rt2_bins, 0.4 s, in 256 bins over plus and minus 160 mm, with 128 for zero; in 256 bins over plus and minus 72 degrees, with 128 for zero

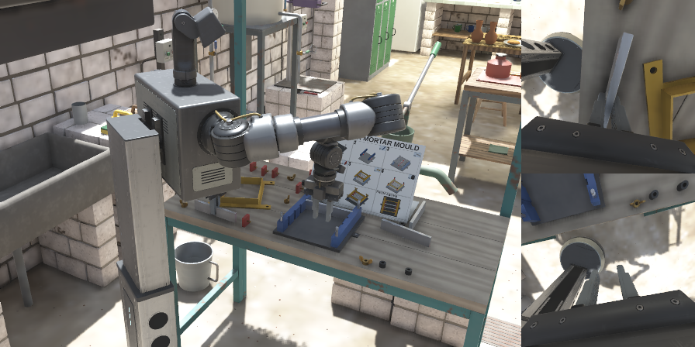R 401 -200 1072, 0 0 -100, 53 -85 0, 32. L 261 292 885, 0 0 -100, 88 48 0, 12. Base. Camera -505 -1402 1933, 45 78 -43, 87 -49 1

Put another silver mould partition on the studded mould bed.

0 128 128 128 128 128 128 181 134 121 172 128 128 128 255 128 128 128
